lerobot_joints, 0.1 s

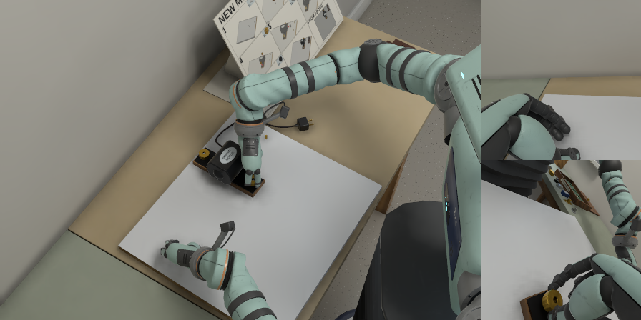R joints 34 53 -29 91 119 -90 -43, 452 -242 50, 1 1 -100, -6 100 1, 5, tips 4 27 105, 22 53 106, 6 37 63. L joints 58 20 -63 71 32 -41 105, 586 -67 33, 6 -62 -78, -100 -8 -2, 20, tips 12 -23 104, 17 -55 105, 3 -56 105. Torso joints 225. Base. Camera 393 618 1336, 6 -58 -82, -99 -10 0
{"right_j1.pos": 34.3, "right_j2.pos": 52.6, "right_j3.pos": -29.3, "right_j4.pos": 91.2, "right_j5.pos": 118.8, "right_j6.pos": -89.8, "right_j7.pos": -43.0, "right_grip.pos": 6, "right_thumb_x.pos": 4.4, "right_thumb_y.pos": 27.5, "right_thumb_z.pos": 105.2, "right_index_x.pos": 22.3, "right_index_y.pos": 52.6, "right_index_z.pos": 105.7, "right_middle_x.pos": 5.6, "right_middle_y.pos": 37.2, "right_middle_z.pos": 63.3, "left_j1.pos": 58.1, "left_j2.pos": 19.8, "left_j3.pos": -62.8, "left_j4.pos": 70.8, "left_j5.pos": 31.6, "left_j6.pos": -41.2, "left_j7.pos": 105.0, "left_grip.pos": 24, "left_thumb_x.pos": 12.3, "left_thumb_y.pos": -23.2, "left_thumb_z.pos": 104.2, "left_index_x.pos": 17.4, "left_index_y.pos": -55.0, "left_index_z.pos": 105.2, "left_middle_x.pos": 3.4, "left_middle_y.pos": -55.7, "left_middle_z.pos": 105.1, "t1.pos": 224.5, "forward.pos": 0.0, "left.pos": 0.0, "turn_left.pos": 0.0}

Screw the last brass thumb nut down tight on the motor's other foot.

{"right_j1.pos": 34.6, "right_j2.pos": 52.4, "right_j3.pos": -29.4, "right_j4.pos": 90.7, "right_j5.pos": 118.9, "right_j6.pos": -89.9, "right_j7.pos": -43.1, "right_grip.pos": 0, "right_thumb_x.pos": 16.9, "right_thumb_y.pos": 42.4, "right_thumb_z.pos": 99.7, "right_index_x.pos": 17.5, "right_index_y.pos": 38.5, "right_index_z.pos": 99.8, "right_middle_x.pos": 5.6, "right_middle_y.pos": 37.2, "right_middle_z.pos": 62.9, "left_j1.pos": 58.3, "left_j2.pos": 18.9, "left_j3.pos": -63.7, "left_j4.pos": 68.1, "left_j5.pos": 32.4, "left_j6.pos": -39.7, "left_j7.pos": 104.1, "left_grip.pos": 36, "left_thumb_x.pos": 12.3, "left_thumb_y.pos": -23.1, "left_thumb_z.pos": 104.2, "left_index_x.pos": 17.3, "left_index_y.pos": -55.2, "left_index_z.pos": 105.3, "left_middle_x.pos": -1.0, "left_middle_y.pos": -75.2, "left_middle_z.pos": 110.1, "t1.pos": 223.6, "forward.pos": 0.0, "left.pos": 0.0, "turn_left.pos": 0.0}
